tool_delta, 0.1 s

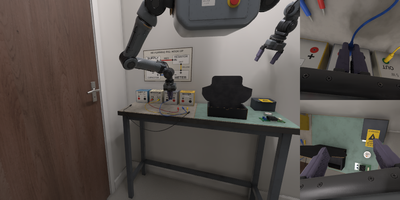R 755 -23 971, -17 91 38, 98 21 -6, 94. L 163 247 1145, 10 96 28, -94 0 35, 10. Base. Camera 324, -1 22 97, 100 3 0

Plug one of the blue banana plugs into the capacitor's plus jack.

R500500500 L498485520500500500490 B500500500
